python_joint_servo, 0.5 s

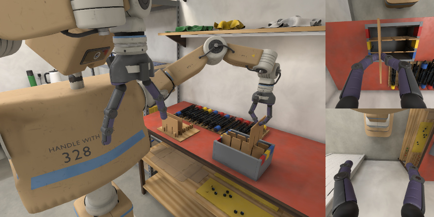R joints 154 -18 -138 56 69 96 -156, 282 34 1269, 0 0 -100, 0 100 0, 126, tips 0 -74 146, 0 74 147. L joints -32 131 -14 62 -53 58 90, 317 659 1053, 2 -8 -100, -100 0 -2, 0, tips 0 8 145, 0 -6 146. Torso joints 518. Base. Camera 577 -154 1447, -69 61 -39, 67 74 -4
right.servo_j([2.689, -0.320, -2.414, 0.981, 1.211, 1.668, -2.724])
right.gripper.move(0.126)
right.move_thumb(0.000, -0.074, 0.146)
right.move_index(0.000, 0.074, 0.147)
left.servo_j([-0.552, 2.294, -0.237, 1.082, -0.926, 1.015, 1.571])
left.gripper.move(0.000)
left.move_thumb(0.000, 0.008, 0.145)
left.move_index(0.000, -0.006, 0.146)
torso.move(0.518)
base.move(0.000, 0.000, 0.000)

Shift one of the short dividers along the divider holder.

right.servo_j([2.690, -0.320, -2.415, 0.982, 1.213, 1.667, -2.723])
left.servo_j([-0.541, 2.251, -0.204, 1.135, -0.921, 0.935, 1.595])
left.move_thumb(0.000, -0.009, 0.136)
left.move_index(0.000, 0.020, 0.130)
